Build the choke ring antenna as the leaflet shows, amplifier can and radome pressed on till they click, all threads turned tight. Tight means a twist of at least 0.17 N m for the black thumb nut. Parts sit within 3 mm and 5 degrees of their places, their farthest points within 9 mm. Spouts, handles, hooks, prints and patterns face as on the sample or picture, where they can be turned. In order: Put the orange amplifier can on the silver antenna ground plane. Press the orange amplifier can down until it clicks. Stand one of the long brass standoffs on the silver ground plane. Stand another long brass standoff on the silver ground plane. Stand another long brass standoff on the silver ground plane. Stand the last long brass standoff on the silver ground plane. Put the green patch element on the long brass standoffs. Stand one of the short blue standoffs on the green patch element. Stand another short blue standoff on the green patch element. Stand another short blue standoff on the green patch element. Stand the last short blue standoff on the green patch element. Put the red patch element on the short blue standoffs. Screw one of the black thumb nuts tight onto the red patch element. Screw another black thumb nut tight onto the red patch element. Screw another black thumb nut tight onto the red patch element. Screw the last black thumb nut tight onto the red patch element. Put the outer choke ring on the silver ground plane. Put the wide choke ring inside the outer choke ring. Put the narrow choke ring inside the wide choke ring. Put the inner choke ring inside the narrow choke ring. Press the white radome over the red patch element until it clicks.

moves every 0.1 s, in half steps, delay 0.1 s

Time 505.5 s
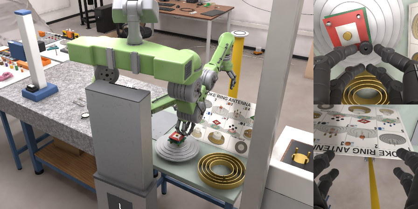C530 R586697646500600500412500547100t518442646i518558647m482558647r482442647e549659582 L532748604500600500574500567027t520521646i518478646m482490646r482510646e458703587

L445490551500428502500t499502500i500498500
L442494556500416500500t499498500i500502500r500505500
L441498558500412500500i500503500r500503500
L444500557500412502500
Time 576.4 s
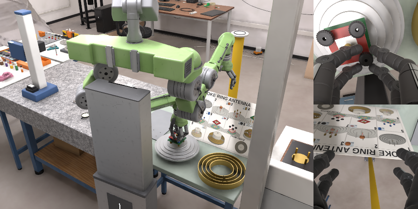C530 R586697646500600500412500547100t518442646i518558647m482558647r482442647e549656582 L522751596500600500563500422010t518513647i518487646m482487647r482513647e446696584

Lt500495500i500505500m500505500r500494500
L498500500500502500500t500495500m500505500
Lt500495500i500505500m500506500r500494500
Lt500495500i500505500m500506500r500495500
L499498498500502500500t500496498i500505498m500505498r500494498
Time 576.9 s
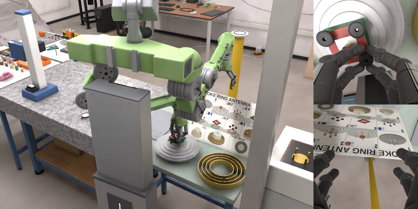C530 R586697646500600500412500547100t518442646i518558647m482558647r482442647e549656582 L522752596500600500562500421001t518508647i518492647m482492647r482508647e446696584

L497500497500504500500t500489495i500514494m500515493r500485493
L496500499500510498500t500487493i500518491m500519490r500481490
L498498500500522498500t500487494m500518491
L498498500500560500500t500485493i500520490m500520489r500479489
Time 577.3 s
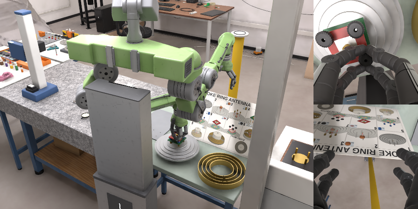C530 R586697646500600500412500547100t518442646i518558647m482558647r482442647e549656582 L522752596500600500560500420000t518506646i518494646m482494647r482506647e446696584

Re502500500 L499498498500598500500t500483491i500523487m500523486r500476486e506520501
L498498500500618500500t500481490i500526485m500526484r500473484
L498498500500622500500t500480488i500529482m500529482r500470481
L496498499500624500500t500478486i500532479m500532479r500467478
